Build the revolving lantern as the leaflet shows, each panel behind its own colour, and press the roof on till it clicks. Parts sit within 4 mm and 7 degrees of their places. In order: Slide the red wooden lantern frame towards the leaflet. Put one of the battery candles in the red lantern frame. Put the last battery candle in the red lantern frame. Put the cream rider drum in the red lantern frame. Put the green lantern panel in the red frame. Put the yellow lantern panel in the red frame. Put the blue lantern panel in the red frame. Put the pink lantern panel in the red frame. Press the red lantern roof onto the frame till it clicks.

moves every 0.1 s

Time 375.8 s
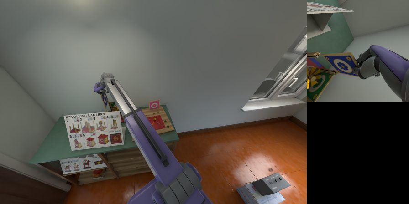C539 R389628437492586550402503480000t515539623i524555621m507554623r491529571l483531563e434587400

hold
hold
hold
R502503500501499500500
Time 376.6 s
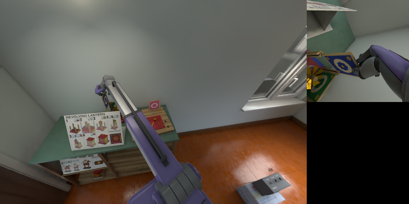C539 R389633437492586551403504478000t516539622i524555621m507554623r492529571l483531563e435591400

R501509500
R501504499
R502501499
hold
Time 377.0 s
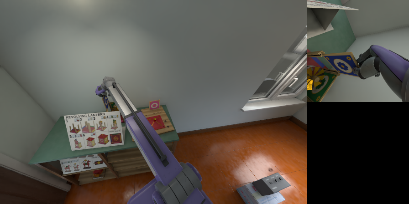C539 R389636436492586551403503478000t516539622i524555621m507554623r492529571l483531563e435593400

hold
R501510500
R501522500500500499500
R501532500
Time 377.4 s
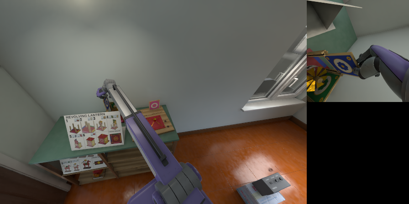C539 R389642437492586551403504478000t516539622i524555621m507554623r492529571l483531563e434597401

R501537499
R501543499
R501544499
R502539499
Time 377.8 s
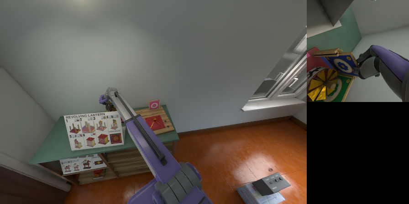C539 R389661437493586551403504478000t516539622i524555621m507554623r492529571l483531563e434613400

R502532499
R501522499
R501516499
R501507500
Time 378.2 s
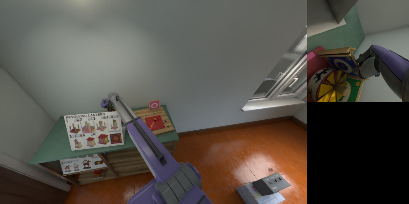C539 R389671436492586551403504478000t516539622i524555621m507554623r492529571l483531563e434623400

hold
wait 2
Rt500504499i500499500m500498499r500500499
Rt499500500i500501500m500501500r500500501l500500501
Rt500499500r499500500l499500500
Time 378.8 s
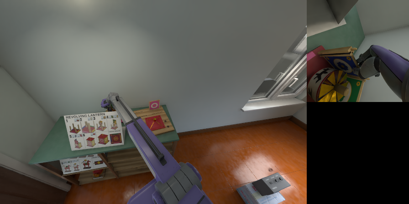C539 R389671437492586551403504478002t515538623i524556621m507555624r492529572l482531563e434623400

Rr500500499l501500500
Rt500499500i500501500m500501500r500500499l501500500
Rt500499500l501500500
Rt500495500i500505501m500505500
Rt500495499i500506501m500507499r500501503l500500502
Ri500504501l500500504
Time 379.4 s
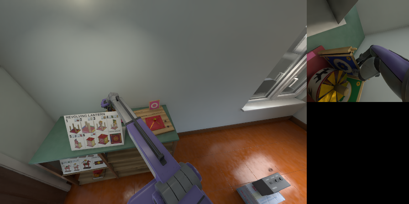C539 R389671437492586551403504478012t515533622i524561623m507561623r492530573l483531564e434623400

Rt500499499r500501503l500500505
Rm499501500r500501503
Rm499500500r500501503l500501502
Rl500501502
Rl500501502
Rl500501503
Rl500501502
hold
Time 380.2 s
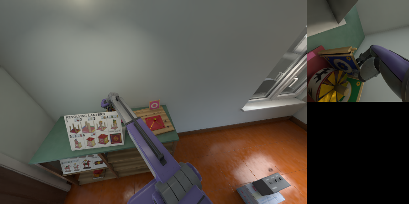C539 R389671437492586551403504478014t515533622i524562623m506563623r492531578l482532570e434623400

R501494499
R501484499
R506474501499502500500
R515467504496507500500
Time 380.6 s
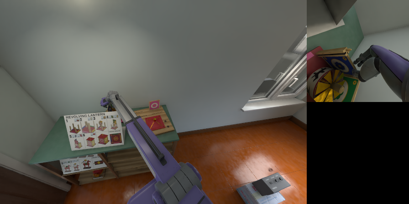C539 R390665437493586550402504479014t515533622i524562623m506563623r492532578l482532570e435618400

R526470507494512500500
R537481510493515500500
R544492512492516500500
R544498512492516500500
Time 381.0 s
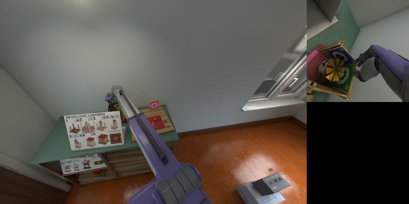C539 R404657441503591541400503499014t515533622i524562623m506563623r492532578l482532570e444610403

R545501512492516500500
R546502512492517501500
R546502512492517502500
R546502512492517502500
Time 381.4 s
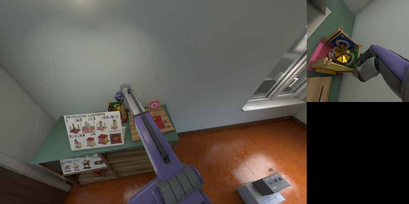C539 R424658446510595528403503523014t515533622i524562623m506563623r492532578l482532570e458609407

R546502512492517503500
R545503512493516503500
R545503512493516503500
R546502512493516504500
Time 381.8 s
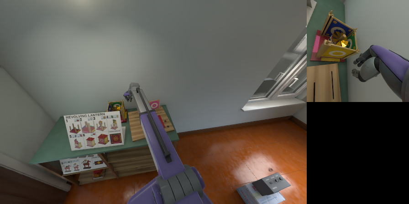C539 R443660451510598514411502546014t515533622i524562623m506563623r492532578l482532570e473610411

R545502512494516505500
R546502512494517505500
R546502511494517505500
R546502511495517505500
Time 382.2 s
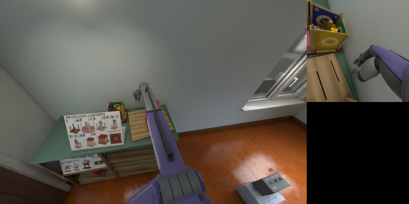C539 R462661457504600502425502567014t515533622i524562623m506563623r492532578l482532570e490611415

R546503511495516506500
R545503511496516506500
R546503511496516506500
R546503511496516506500
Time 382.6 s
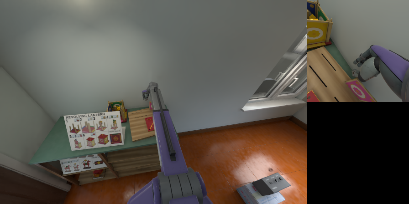C539 R481663462494600495444501583014t515533622i524562623m506563623r492532578l482532570e506613418

R544503511497516507500
R543503510497516507500
R536502507498513505500
R525501505499509503500
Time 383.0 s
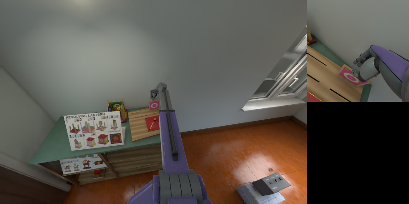C539 R499664467483598493464500593014t515533622i524562623m506563623r492532578l482532570e522616420

R515500503500505502500
R508499501500503501500
R504499500
hold
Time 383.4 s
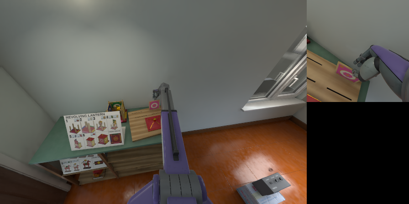C539 R503665468480598493469500595014t515533622i524562623m506563623r492532578l482532570e525616421

hold
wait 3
R499499499
hold
hold
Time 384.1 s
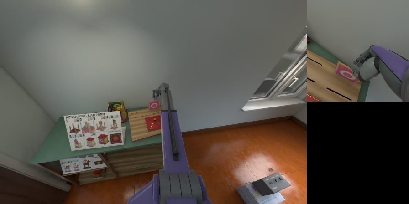C539 R503665468481598493469500595014t515533622i524562623m506563623r492532578l482532570e525616421

hold
R501507499
R501515499500501501500
R500517499
